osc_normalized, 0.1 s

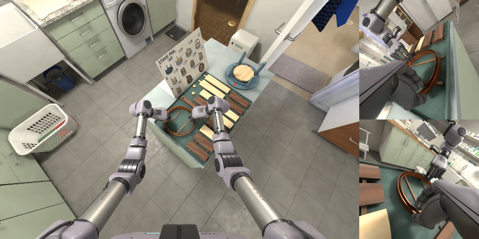R 528 -104 43, 0 11 -99, 1 99 11, 16, tips 15 32 124, 22 63 125, 5 63 125, -11 40 65, -27 38 59. L 530 104 40, 14 -11 -98, 3 99 -10, 18, tips 15 -30 125, 22 -63 125, 5 -63 125, -11 -40 66, -27 -37 59. Base. Head 0 69. Camera 216 0 856, 36 0 -93, 0 -100 0

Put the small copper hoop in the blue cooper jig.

[0.000, 0.000, -0.020, 0.000, 0.000, 0.000, 0.62, 0.000, 0.000, 0.000, 0.000, 0.000, 0.000, 0.000, 0.000, 0.000, 0.000, 0.000, 0.000, 0.000, 0.000, 0.000, 0.000, -0.001, -0.021, 0.000, 0.000, 0.000, 0.63, 0.000, 0.000, 0.000, 0.000, 0.000, 0.000, 0.000, 0.000, 0.000, 0.000, 0.000, 0.000, 0.000, 0.000, 0.000, 0.000, 0.000, 0.000, 0.000, 0.000]
